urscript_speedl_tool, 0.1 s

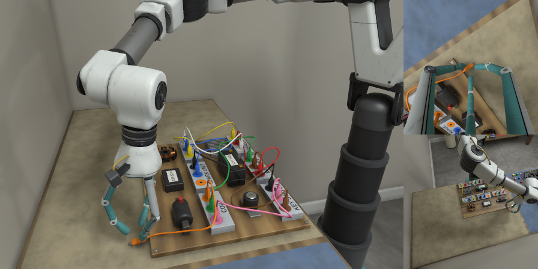R -133 445 468, -12 99 -2, -67 -6 74, 29, tips 0 -22 199, 15 9 200, -19 11 199. Base. Camera 474, 0 44 90, 100 0 0

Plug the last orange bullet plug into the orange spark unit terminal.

speedl(in_tool([0.007, 0.009, 0.062, 0.02, -0.02, -0.10]), a=5)
rq_move(213)
set_thumb([0.000, 0.000, 0.000])
set_index([0.000, 0.000, 0.000])
set_middle([0.000, 0.000, 0.000])
set_base([0.000, 0.000, 0.00])
